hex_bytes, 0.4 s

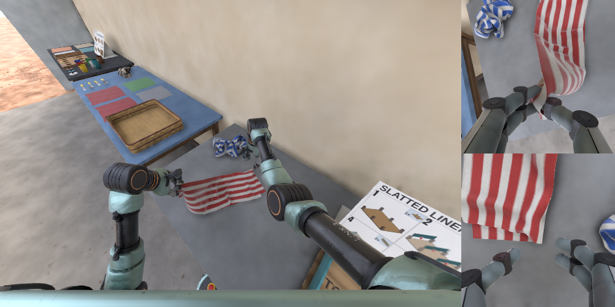R 107 626 499, 0 100 0, -50 0 87, 45, tips 0 -32 145, 12 30 147, -12 30 147. L -201 518 307, 20 87 44, 32 37 -87, 0, tips 0 6 145, 12 -4 146, -12 -4 146. Base. Head 0 48. Camera 715, 0 74 67, 100 0 0

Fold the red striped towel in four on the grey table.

89B7F896B81A80D92FA48800800800800800800800800800800800800800800800FFF800800800800800800800800800800800800800800
